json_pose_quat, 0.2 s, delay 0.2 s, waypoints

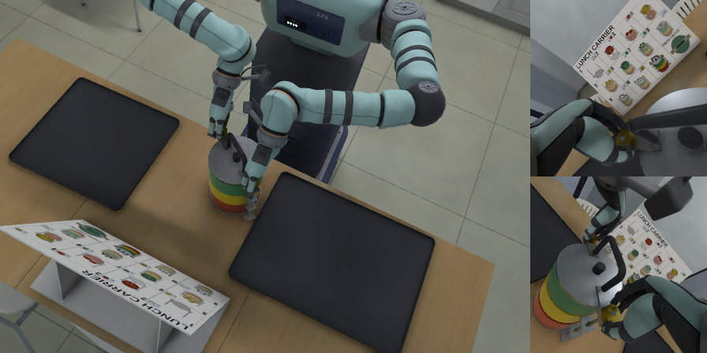R 523 -71 183, 0 0 -100, 100 1 0, 22, tips 13 22 105, 20 58 105, 5 56 106. L 623 58 185, 1 0 -100, -100 -2 -1, 21, tips 12 -22 105, 20 -55 105, 5 -57 106. Base. Camera 1118 222 1125, -48 -13 -87, -40 91 8
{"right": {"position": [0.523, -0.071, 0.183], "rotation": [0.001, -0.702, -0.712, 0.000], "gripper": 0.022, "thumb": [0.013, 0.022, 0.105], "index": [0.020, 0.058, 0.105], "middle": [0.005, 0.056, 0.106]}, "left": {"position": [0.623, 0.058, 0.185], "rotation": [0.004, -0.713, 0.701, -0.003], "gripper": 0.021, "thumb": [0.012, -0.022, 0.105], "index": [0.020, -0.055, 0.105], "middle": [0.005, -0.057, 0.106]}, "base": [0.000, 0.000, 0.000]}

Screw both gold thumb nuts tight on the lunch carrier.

{"right": {"position": [0.524, -0.070, 0.183], "rotation": [0.002, -0.702, -0.712, 0.001], "gripper": 0.005, "thumb": [0.014, 0.041, 0.099], "index": [0.019, 0.048, 0.103], "middle": [0.005, 0.048, 0.102]}, "left": {"position": [0.622, 0.059, 0.185], "rotation": [-0.001, -0.614, 0.789, 0.000], "gripper": 0.004, "thumb": [0.018, -0.056, 0.089], "index": [0.017, -0.039, 0.099], "middle": [0.004, -0.040, 0.098]}}
